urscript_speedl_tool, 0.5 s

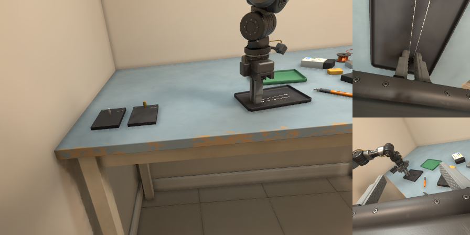R 730 24 577, -83 7 55, 54 28 79, 110. L 206 307 711, 0 100 0, 17 0 -98, 13. Base. Camera 323, -5 44 90, 99 11 0

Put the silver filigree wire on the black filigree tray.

speedl(in_tool([0.000, 0.000, 0.000, 0.00, 0.00, 0.00]), a=5) # right
rq_move(0) # right
speedl(in_tool([-0.001, 0.000, 0.000, 0.00, 0.00, 0.00]), a=5) # left
rq_move(171) # left
set_base([0.000, 0.000, 0.000])
